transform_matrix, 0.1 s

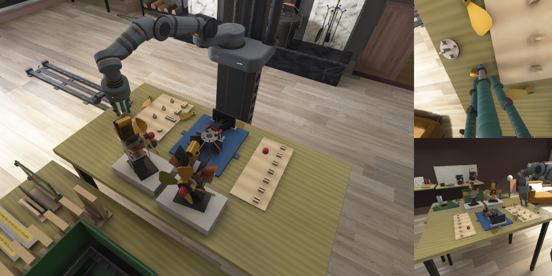R 661 -208 21, -12 -18 -98, -47 88 -10, 39. Base. Camera 1177 529 745, -59 -35 -73, -52 85 1
matrix: -0.873 -0.472 -0.119 0.661 -0.449 0.875 -0.181 -0.208 0.190 -0.105 -0.976 0.021; gripper: 0.039
base: 0.000 0.000 0.000

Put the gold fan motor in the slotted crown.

matrix: -0.874 -0.473 -0.116 0.661 -0.449 0.875 -0.181 -0.208 0.187 -0.106 -0.977 0.021
